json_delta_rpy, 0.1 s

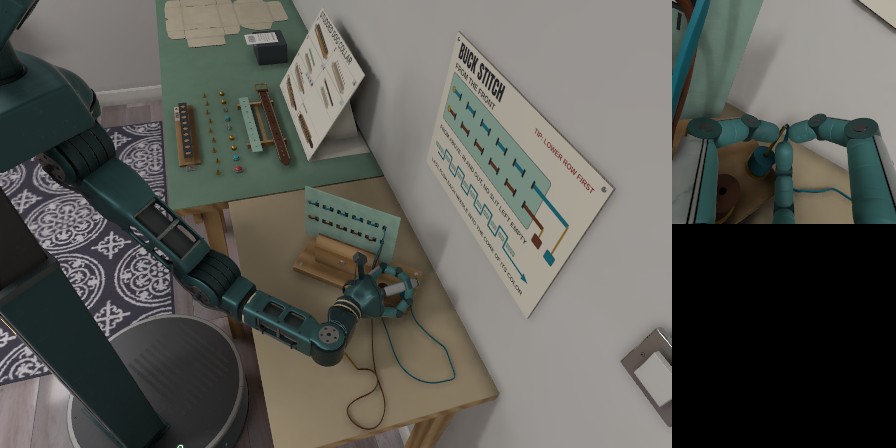R 393 -577 71, 86 -50 -7, -51 -86 0, 12, tips 0 -15 136, 12 7 136, -12 7 136. Base. Camera -194 -753 889, 56 37 -74, 59 -81 4

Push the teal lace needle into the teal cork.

{"arm": {"grip": 0.09}}
